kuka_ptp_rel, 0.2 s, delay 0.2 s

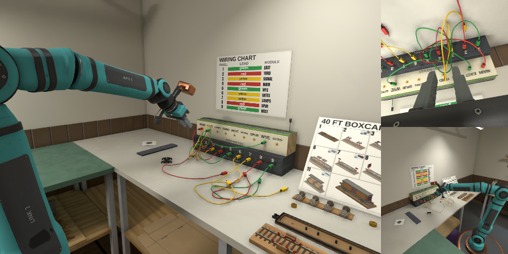R joints 16 -14 115 -20 37 28, 629 -209 209, 60 -38 -71, 54 84 0, 26. Camera -335 -447 417, 95 22 -21, 22 -97 0

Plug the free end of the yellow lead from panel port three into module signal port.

PTP_REL {A1 0.12, A2 1.27, A3 1.88, A4 -1.66, A5 -2.97, A6 1.95}
GRIP(20.7)
